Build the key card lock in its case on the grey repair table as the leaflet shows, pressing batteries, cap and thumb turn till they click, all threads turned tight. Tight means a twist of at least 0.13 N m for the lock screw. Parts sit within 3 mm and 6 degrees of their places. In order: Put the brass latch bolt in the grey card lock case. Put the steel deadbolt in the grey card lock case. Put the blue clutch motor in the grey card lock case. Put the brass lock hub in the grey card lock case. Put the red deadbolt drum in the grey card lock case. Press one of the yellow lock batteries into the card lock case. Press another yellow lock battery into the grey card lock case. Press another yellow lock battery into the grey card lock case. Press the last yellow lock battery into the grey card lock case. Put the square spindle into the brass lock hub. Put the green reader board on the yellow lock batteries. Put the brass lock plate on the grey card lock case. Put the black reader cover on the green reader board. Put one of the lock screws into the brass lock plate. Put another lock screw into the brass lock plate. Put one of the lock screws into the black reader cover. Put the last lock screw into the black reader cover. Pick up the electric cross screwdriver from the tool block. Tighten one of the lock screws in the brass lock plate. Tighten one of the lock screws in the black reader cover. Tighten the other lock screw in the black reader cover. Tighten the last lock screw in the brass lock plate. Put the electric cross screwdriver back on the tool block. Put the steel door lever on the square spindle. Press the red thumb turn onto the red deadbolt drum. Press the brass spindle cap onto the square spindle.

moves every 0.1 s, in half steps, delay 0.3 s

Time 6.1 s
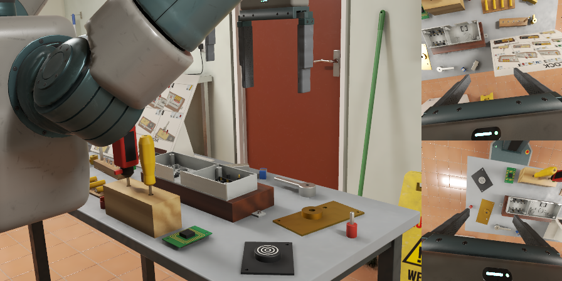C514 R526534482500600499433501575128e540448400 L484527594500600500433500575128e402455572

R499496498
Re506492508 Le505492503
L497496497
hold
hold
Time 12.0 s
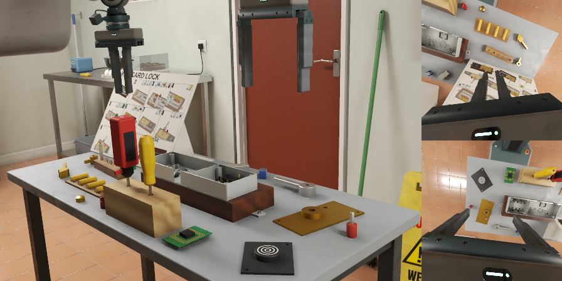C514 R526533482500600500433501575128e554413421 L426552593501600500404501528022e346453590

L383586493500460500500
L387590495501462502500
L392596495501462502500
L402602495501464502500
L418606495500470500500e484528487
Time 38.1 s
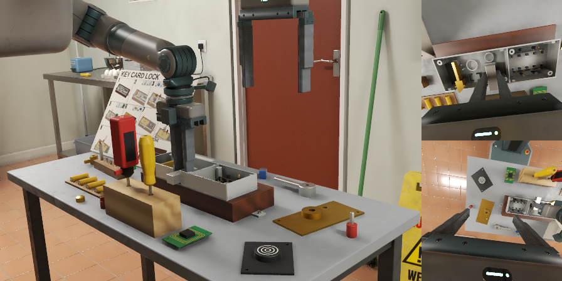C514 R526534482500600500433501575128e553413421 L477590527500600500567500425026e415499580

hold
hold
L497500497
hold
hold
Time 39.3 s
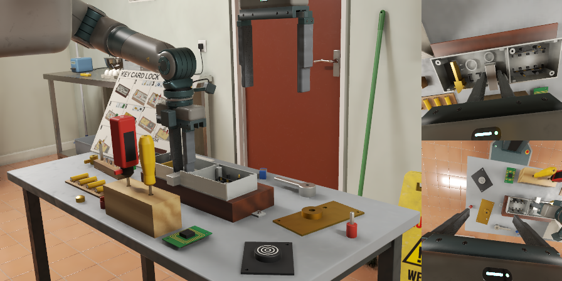C514 R526533482500600500433500575128e553413421 L477591527500600500566500425032e415500580

L497446500
L509438505500504500500
L527440517500512500500
L553454536500524500500e529456504
L581470555500538500500e544454497
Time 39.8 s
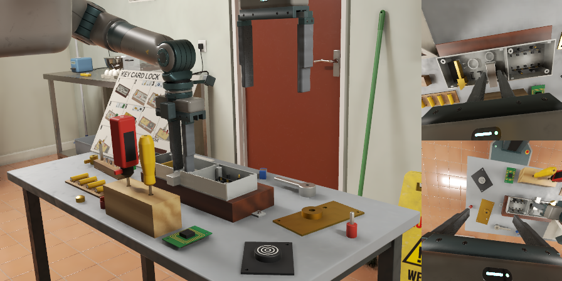C514 R526533482500600500433501575128e553413421 L478582528500600501566500425032e415496581

L603486571500552500512
L613500578500560500500
L617510579500566500500
L619518581500568500500
L616526581502570499500
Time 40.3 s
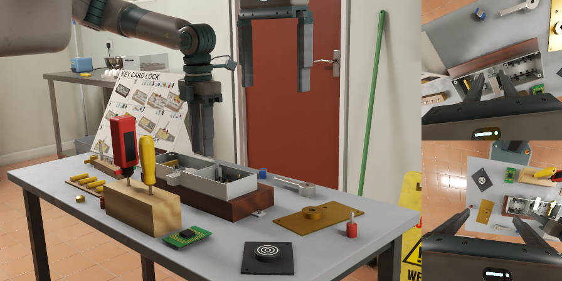C514 R526533482500600500433501575128e553413421 L493578538500600500544500410044e423488581

L615536579500568497500
L608546574500562497500
L596556566500554497500
L573556551503540497500
L545550533503524497500
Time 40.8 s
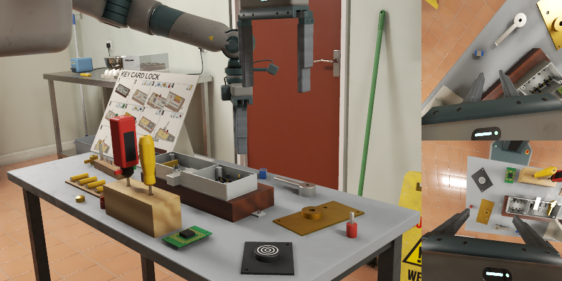C514 R526533482500600500433501575128e553413421 L517584554499600499498499400044e438488571

L521538516
hold
hold
hold
L497500500
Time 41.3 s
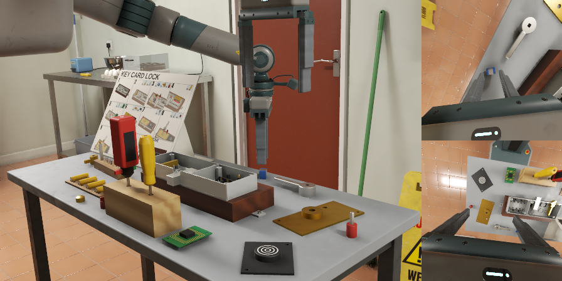C514 R526533481500600500433500575128e553413421 L527594562500600500481500402044e448494561

hold
L497502500
L499516498
L499532498
L499542498
L497542500
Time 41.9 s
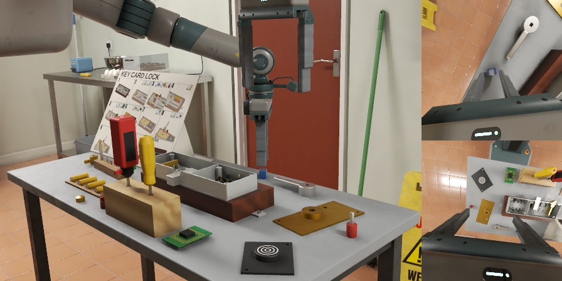C514 R526533482500600500433500575128e553413421 L527595562500600500481500402044e448495561

L497530500
hold
hold
hold
hold
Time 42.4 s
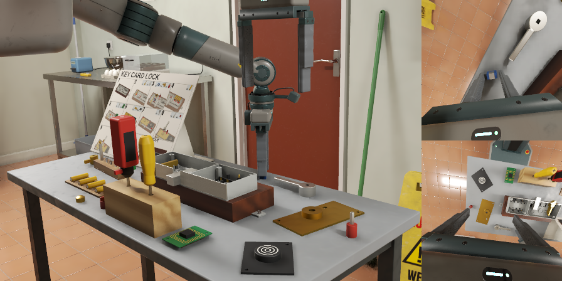C514 R526533482500600500433500575128e553413421 L528602562500600500481500402044e450499557

L497496500500500500477
hold
L497496500
hold
L497490500
L497480500
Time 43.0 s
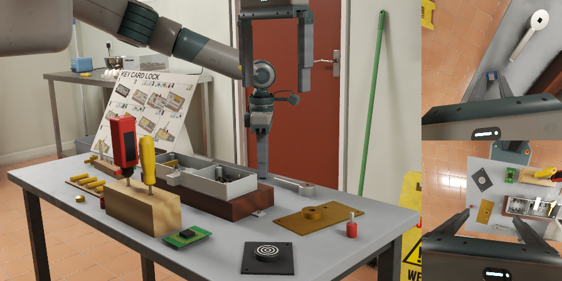C514 R526533482500600500433500575128e553413421 L528602562500600500481500402029e450499557

L486462496500496500500
L469444487500488500500
L444432476500476500500
L418428467499464498500
L399430459497454500500
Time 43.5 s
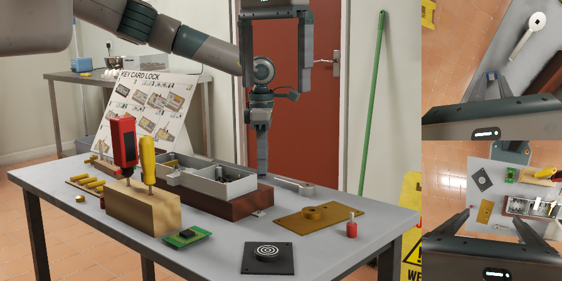C514 R526533481500600500433500575128e553413421 L526598561500600501483501402029e447497561

L387436454497448500500
L381442450498444501500
L380448449498442501500e420474553
L380454449498440501500
L377458449497440503500
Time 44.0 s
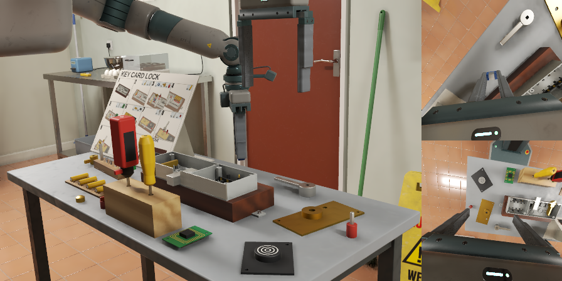C514 R526533482500600500433500575128e553413421 L506584553501600501517501401029e430489577

L374466448497442503500
L373472447497446503500
L380486449500452503500
L392500454500460503500
L415514464500472503500e455518509
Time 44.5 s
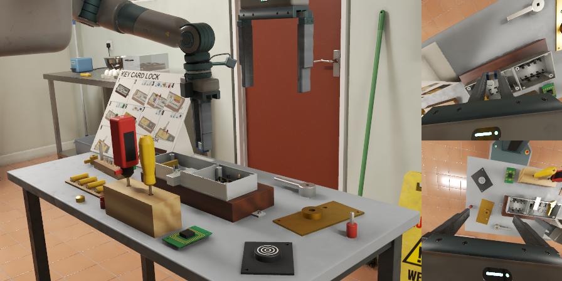C514 R526533482500600500433500575128e553413421 L484577543501600500551500414029e413486585

L446524475498484501500
L473522486
L486514493
hold
hold
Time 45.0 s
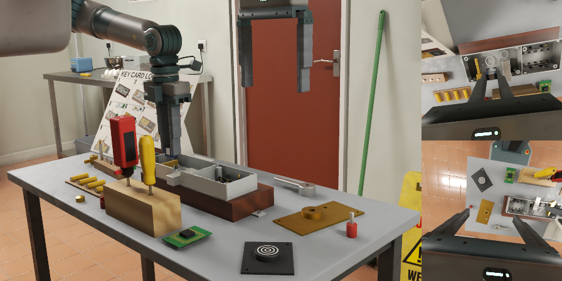C514 R526533482500600500433501575128e553413421 L468579537500600500566500425029e403490587

hold
L499518498
L499536498
L499548498
L499546498
L499540498
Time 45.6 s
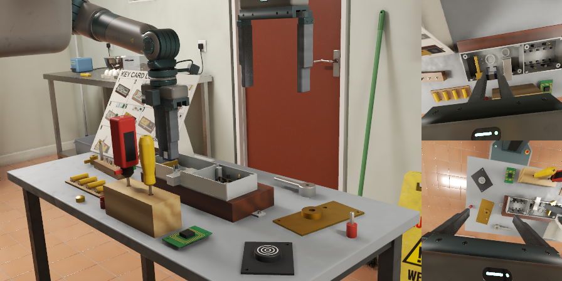C514 R526533482500600500433501575128e553413421 L468581537500600500566500425029e403492587

L499530498
L499518498
hold
hold
hold
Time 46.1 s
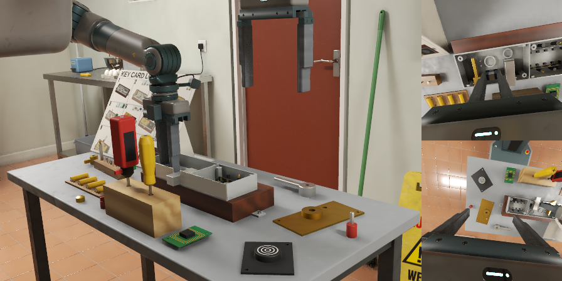C514 R526533482500600500433501575128e553413421 L468589537500600500566500425029e403496585

L497504497
L497496497
L497494497
hold
L497498497
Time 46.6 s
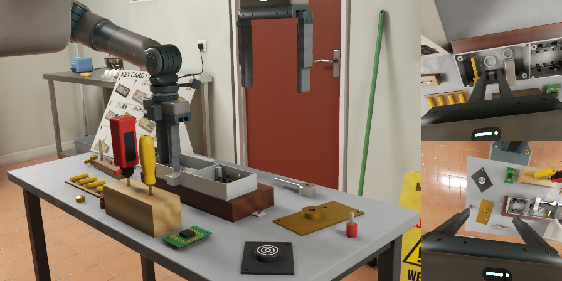C514 R526534482500600500433500575128e553414421 L468589537500600501566501425029e403496585

L497504497
L499510498
L499512498
hold
L499508498
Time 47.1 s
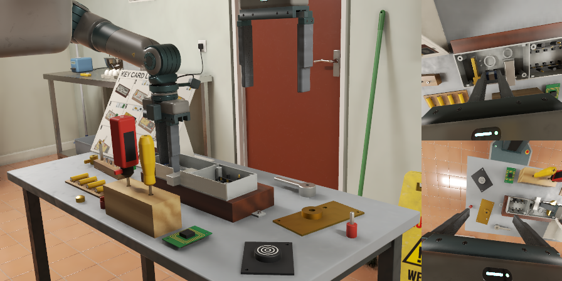C514 R526533482500600500433501575128e553413421 L468589537500600500566500425029e403496585

hold
hold
L499500498500500500510
L499500498500500500507e507494499
hold
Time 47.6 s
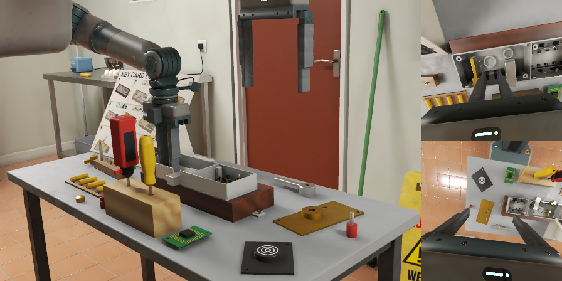C514 R526533482500600500433501575128e553413421 L468591537500600500566500425029e403497585

hold
L500496500502500499497
L500486500
L499472498502500499508
L499452498
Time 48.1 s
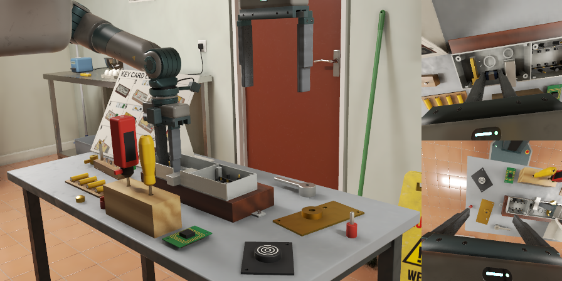C514 R526533482500600500433501575128e553413421 L468591537500600500566500425037e403496585

L497430503
L487434519501500502500
L479442546
L469456582
L461468613498500501504e419450528
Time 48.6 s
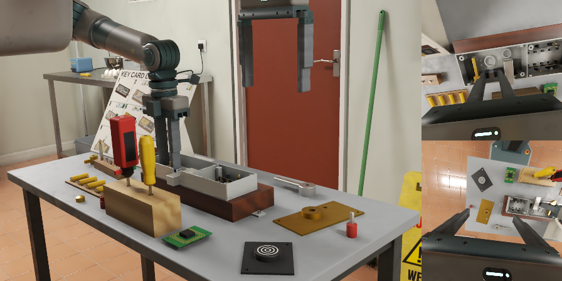C514 R526533482500600500433501575128e553413421 L468584537501600500566500425035e402492587

L457480634e409452525
L457486642e413454520
L455494643
L454498642
L448502641
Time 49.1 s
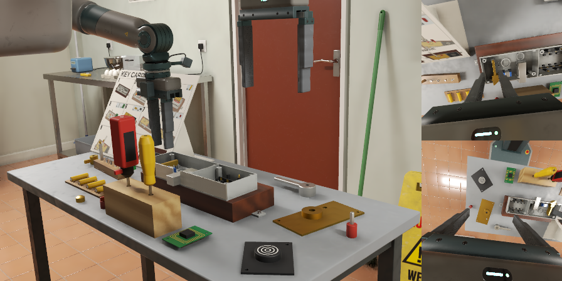C514 R526533482500600500433501575128e553413421 L461576556500600500566500425039e386482592

L443506638503498500500
L433510636
L425514629e438488497
L413516621e437488495
L401520610e434490492
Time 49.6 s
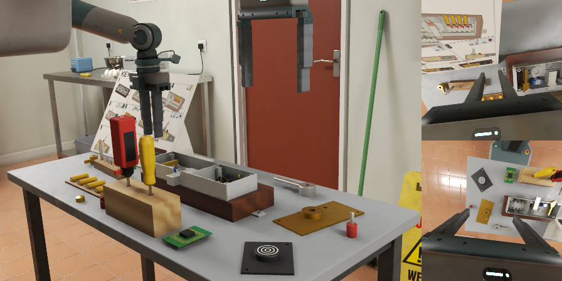C514 R526533482500600500433501575128e553413421 L451577585500600500567500426039e371478593

L389524595e429494489
L377528581e423494486
L369532561
L364536542
L367540521
